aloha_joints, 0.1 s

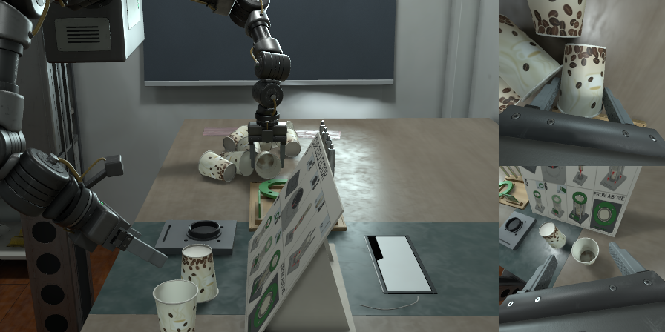R joints 22 97 -118 81 54 33 -101, 218 -669 186, 65 36 -67, 50 -87 2, 92. L joints 76 14 -125 86 -51 -11 68, 470 152 39, 0 0 -100, 100 -7 0, 73. Torso joints 845. Base. Camera 352 -1556 625, 4 94 -33, 100 -4 -1
[1.325, 0.248, -2.176, 1.506, -0.894, -0.198, 1.195, 0.66, 0.389, 1.691, -2.055, 1.419, 0.949, 0.568, -1.766, 0.84, 0.845, 0.000, 0.000, 0.000]

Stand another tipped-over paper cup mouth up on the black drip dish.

[1.312, 0.244, -2.179, 1.491, -0.886, -0.202, 1.186, 0.66, 0.389, 1.691, -2.055, 1.419, 0.949, 0.568, -1.766, 0.84, 0.845, 0.000, 0.000, 0.000]
